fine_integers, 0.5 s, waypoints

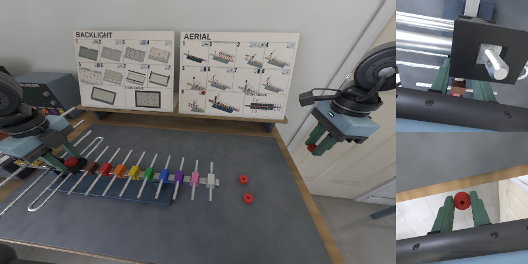R 489 -290 154, 1 0 -100, 100 -1 1, 26. L 398 401 116, 1 -1 -100, 100 -9 1, 33. Base. Camera 210 8 429, 74 7 -67, 10 -99 0
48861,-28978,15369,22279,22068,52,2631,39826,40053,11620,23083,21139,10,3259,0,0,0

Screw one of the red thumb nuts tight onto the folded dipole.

48874,-28967,15318,22279,22072,50,0,39844,39717,11624,21614,22636,33,0,6,-67,3
